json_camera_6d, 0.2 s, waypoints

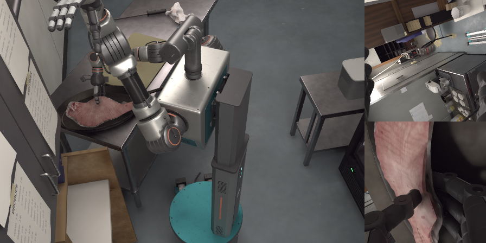R -450 -110 2096, -1 99 17, 8 -16 98, 6, tips 0 -13 144, 23 9 146, 0 12 148, -23 7 146. L -247 -207 946, -4 98 -18, 38 18 91, 126, tips 0 76 145, 23 -74 147, 0 -74 147, -23 -74 147. Base. Camera 2362, -5 -65 -76
{"right": {"position": [-0.450, -0.110, 2.096], "rotation": [-0.997, -0.019, 0.073, 0.075, -0.165, 0.983], "gripper": 0.006, "thumb": [0.000, -0.013, 0.144], "index": [0.023, 0.009, 0.146], "middle": [0.000, 0.012, 0.148], "ring": [-0.023, 0.007, 0.146]}, "left": {"position": [-0.247, -0.207, 0.946], "rotation": [-0.925, 0.032, 0.378, 0.378, 0.179, 0.908], "gripper": 0.126, "thumb": [0.000, 0.076, 0.145], "index": [0.023, -0.074, 0.147], "middle": [0.000, -0.074, 0.147], "ring": [-0.023, -0.074, 0.147]}, "base": [0.000, 0.000, 0.000]}

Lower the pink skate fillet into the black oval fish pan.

{"right": {"position": [-0.450, -0.111, 2.096], "rotation": [-0.997, -0.020, 0.072, 0.074, -0.173, 0.982], "gripper": 0.000, "thumb": [0.000, -0.003, 0.140], "index": [0.023, 0.005, 0.144], "middle": [0.000, 0.004, 0.144], "ring": [-0.023, 0.003, 0.144]}, "left": {"position": [-0.247, -0.207, 0.946], "rotation": [-0.925, 0.032, 0.378, 0.378, 0.179, 0.908], "gripper": 0.126, "thumb": [0.000, 0.076, 0.145], "index": [0.023, -0.074, 0.147], "middle": [0.000, -0.074, 0.147], "ring": [-0.023, -0.074, 0.147]}, "base": [0.000, 0.000, 0.000]}
